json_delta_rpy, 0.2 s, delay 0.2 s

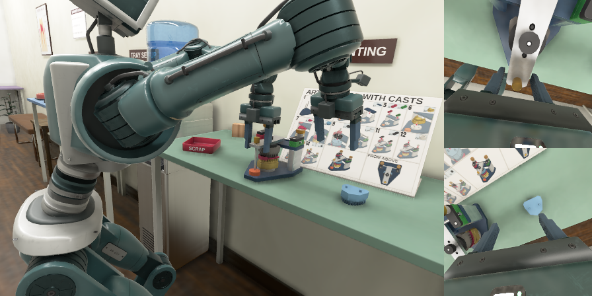R 545 -228 155, 30 5 -95, 16 -99 0, 84. L 418 -59 104, -1 0 -100, 41 -91 0, 54. Base. Camera -4 -703 313, 41 87 -28, 91 -42 4

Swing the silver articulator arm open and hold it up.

{"left": {"grip": 0.35}}
